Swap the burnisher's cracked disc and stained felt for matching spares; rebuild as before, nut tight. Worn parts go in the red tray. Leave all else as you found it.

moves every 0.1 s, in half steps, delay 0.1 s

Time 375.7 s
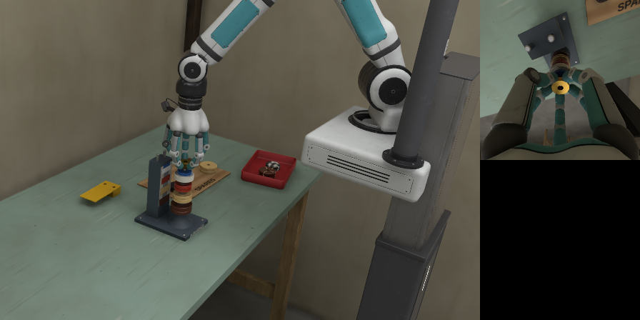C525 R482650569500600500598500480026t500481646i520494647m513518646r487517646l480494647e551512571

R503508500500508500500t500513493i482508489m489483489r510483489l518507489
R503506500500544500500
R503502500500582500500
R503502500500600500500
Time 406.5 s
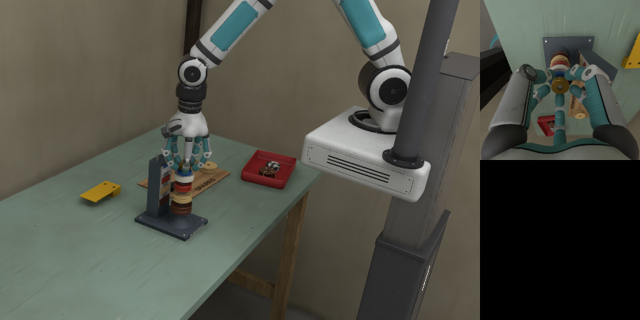C525 R482652569500600500476500597036t500474647i525492646m516521646r484521647l475492646e549513571

R501498501500394500500i501500500
R501498501500394500500
R503498500500396500500
R503498500500396500500
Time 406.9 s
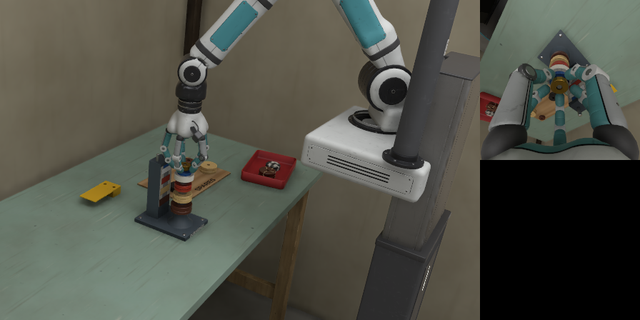C525 R482652569500600500414500551037t500473647i525492646m516521646r484521647l475492646e549513571

R503498500500394500500
R504498502500394500500
R504498502500396500500
R503496500500396500500
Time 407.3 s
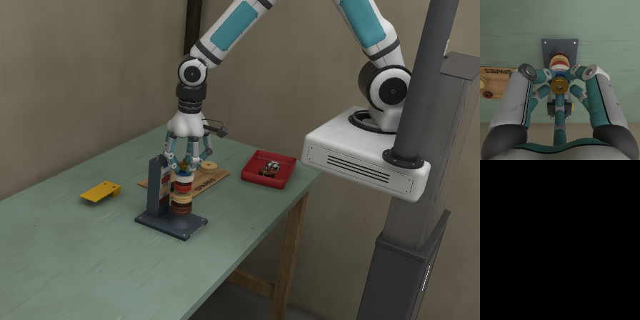C525 R482652569500600500407500464037t500473647i526492646m516521646r484521647l475492646e549513571

R503496500500394500500
R503498500500394500500
R501498501500396500500
R501498501500396500500
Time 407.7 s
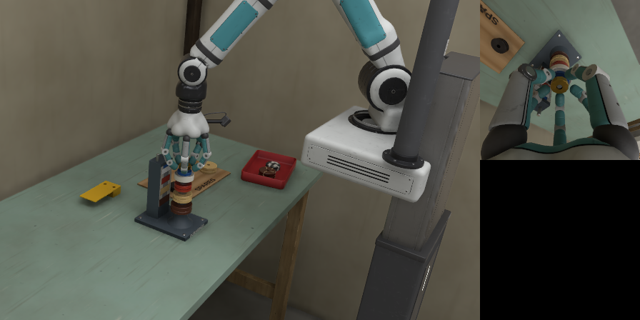C525 R482652569500600500452500412037t500473647i526492646m516521646r484521647l475492646e549513571

R503498500500394500500
R503498500500402500500
R503498500500440500500
R503498500499478501500
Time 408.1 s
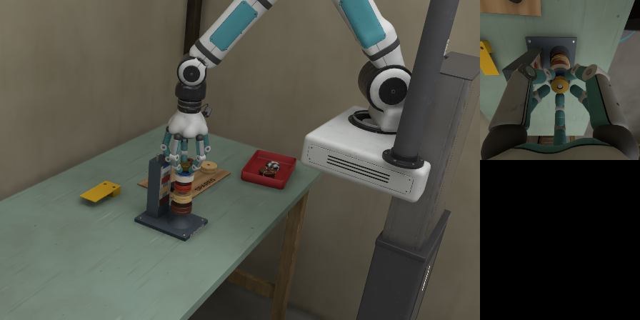C525 R482652569501600500522500403037t500473647i526492646m516521646r484521647l475492646e549513571

hold
hold
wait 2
R504500502
hold
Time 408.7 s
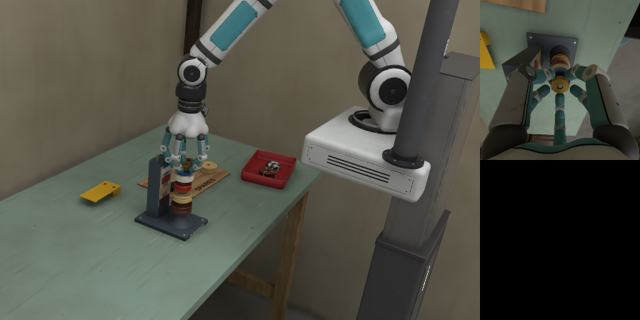C525 R482652569500600499527499404037t500473647i526492646m516521646r484521647l475492646e549513571

hold
hold
R501498501501498501500t500503500i498501500m498498500r502497500l503501500
R501498501501496501500t500507500i494502500m496495500r503496500l506502500
R503498500500494500500t500510500i491503500m494492500r503496500l509503500
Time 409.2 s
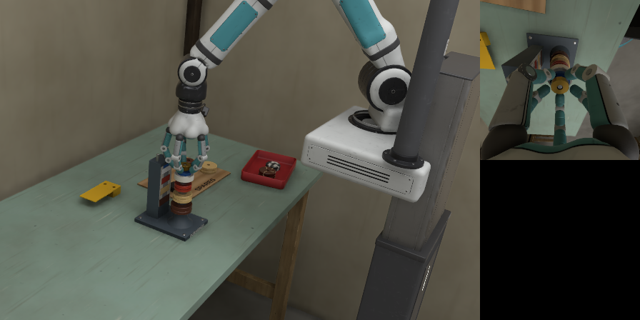C525 R482652569500600500528500404035t500475647i525492646m515521646r485520647l476492647e549513571

R503498500500502500500t500505500i496501500m497496500r503496500l505502500
R503498500500542500500t500500499i501500500m500500499r504496500l500500499
R503500500500582500500t500505497i495502497m496494496r503495497l506502497
R503500500500600500500t500511495i487505493m491488493r507489493l513504493
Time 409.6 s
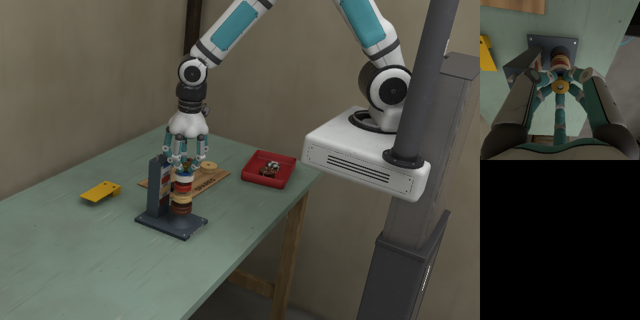C525 R482652569500600500508500400028t500478647i522493647m514518647r488518648l479493647e549513571

R503498500500604500500t500516493i480507489m487483490r510484489l520506490
R503498500500604500500t500516492i479507489m487483489r510483489l520506489
R503498500500604500500i480507489
R503498500499604501500
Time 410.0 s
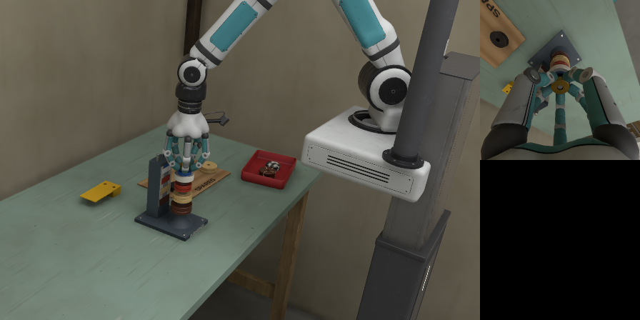C525 R482653569500600500443500418025t500480647i520493646m512517647r488517646l481494646e549513571

R503498500499606501500
R503498500500606500500
R503498500500604500500
R503498500500604500500
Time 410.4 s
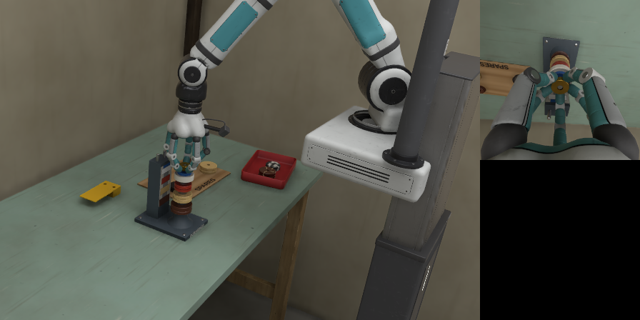C525 R482653569500600500401500483025t500480647i520494646m512517646r488517646l481493646e549513571

R503498500500604500500
R503498500500604500500
R503498500499600501500
R503498500499582501500
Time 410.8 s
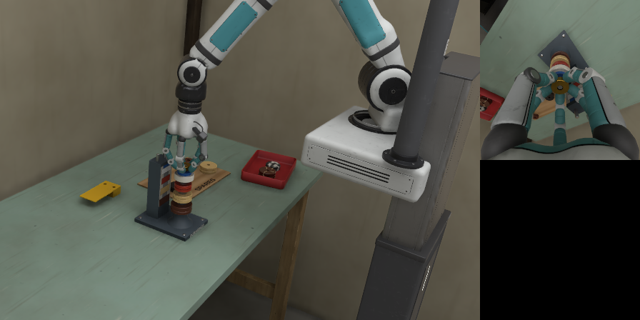C525 R482653569501600500419500558025t500480647i520494646m512517646r488517646l481493646e549513571

R503498500500562500500i481506489m489482489
R503498500500552500500t500513493i484505491m491485491r509485491l517505491
R503498500500550500500
R503498500500550500500t500514493i483505491m491484490r509485490l518505490
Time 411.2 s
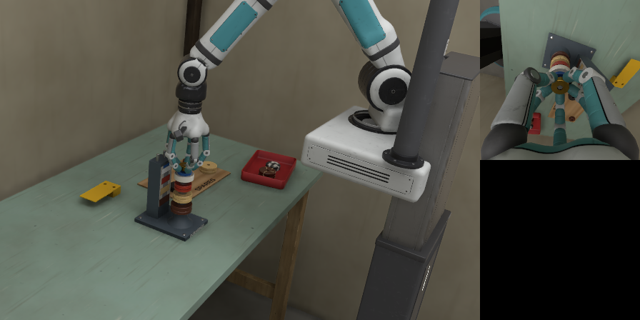C525 R482653569500600500459500591025t500480647i520494646m512517647r488517647l481494646e549513571

R503498500501550501500
R503498500501550501500
R503498500500550500500
R501498501500550500500
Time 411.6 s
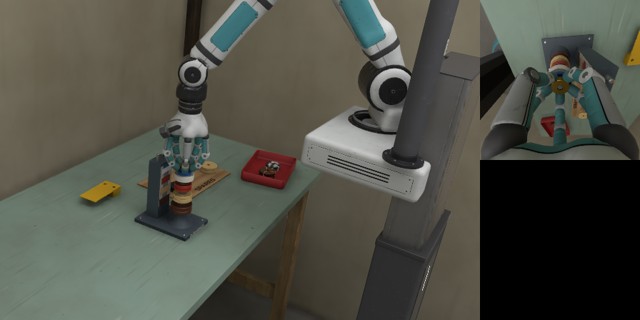C525 R482653569500600500496500600025t500480647i520493646m512517647r488517646l481494646e549513571

R501498501500550500500
R501498499500550500500t500515492i481506489m488483489r509482489l520505489
R503498500500550500500i481507489
R501498501500550500500l520504489
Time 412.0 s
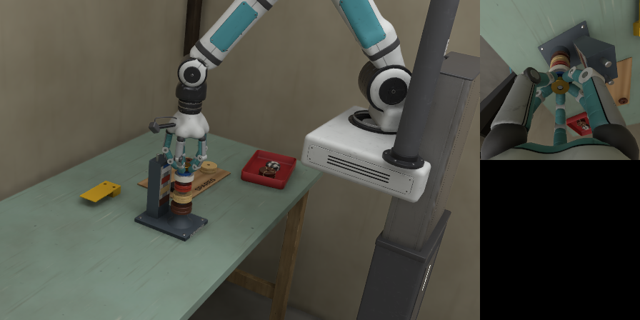C525 R482653569500600500538500593025t500480647i520493646m513516647r489517646l481495646e549513571

R501498501500552500500m487484489r508482489l520503489
R501498501501552501500
R501498501501550501500
R501498501500550500500
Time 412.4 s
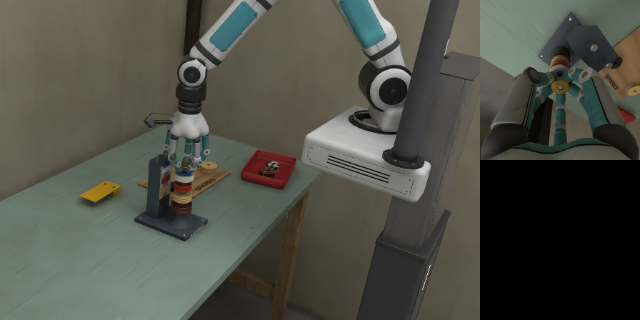C525 R482653569500600500566500575025t500479647i520493646m514516646r489518646l481495646e549513571

R501498501499552501500i481508489m486485489r507481489l520501489
R501498501500552500500
R501498501500548500500i483512490m482487489l521496490
R503496500500530500500t500516492i485514490m481489489r506481489l522494489
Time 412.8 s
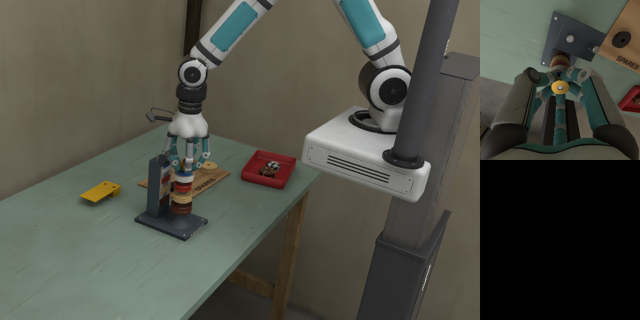C525 R482653569500600500589500545025t500480647i518490646m516513646r489517646l480498646e549513571

Ri486515490m480490489r506480489l522492489
Ri486516490m479491489r505480489l523491489
hold
Ri486517490m478492489
hold
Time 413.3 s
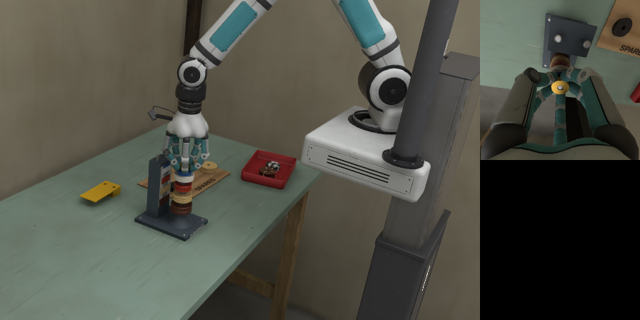C525 R482653569500600500594500534025t500480647i518490646m516513646r489517646l480496647e549513571

Rt500508496i492506495m490494495r503490495l511499495
R503498500500500500500t500500499i499498500m500499500r501500500l500501500
R503498500500498500500t500499500i500498500m501500500r500501500l499500500
R503498500500498500500m500501500
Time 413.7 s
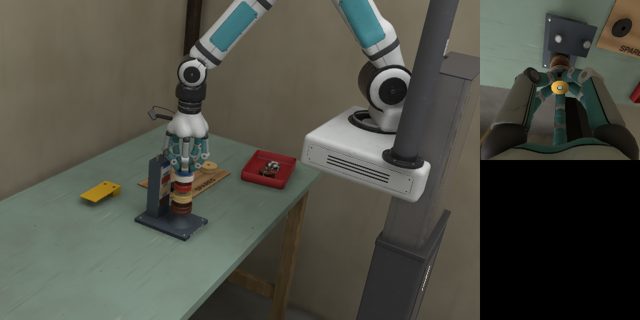C525 R482653569500600500594500535026t500479647i519491646m516514647r488518646l479496647e549513571

R503490500500498500500t500499500i500499500m500501500
R503474500i501499499m500501499r499500499l500499499
R494454508501496501500t500495499i504499499m502504499r497503499l496497499
R478436520501492501500t500492500i509499500m502509500r494507500l492496500
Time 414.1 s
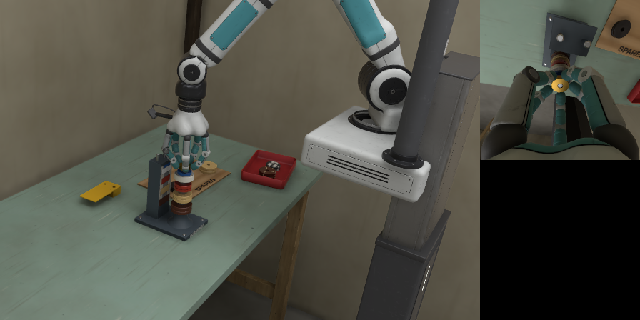C525 R482649569500600500593500537029t500477647i520490646m518515646r488519646l478495647e552511572

R457438533500486500500t500490499i512499500m503511500r492509500l490495500
R435454547499478499500t500489500i513499501m504512501r492510501l489495501
R423484555500472500500t500489500i512498500m505511500r492509500l489495500
R422516556500470500500t500489500i512497500m506511500r493510500l489496500
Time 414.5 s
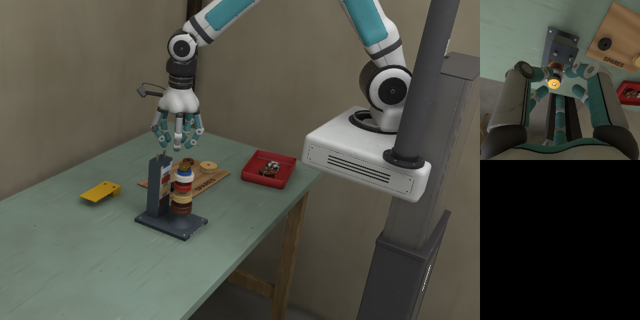C525 R472638575500600500589500546049t500467646i531489646m520525646r481527646l469491646e551512574

R426544552500470500500t500489500i512497500m506510500r493510500l489496500
R432560550500472503500t500489500i511497500m506510500r493509500l489496500
R435566547500474503500i507498500
R436566546501474501500m503504500
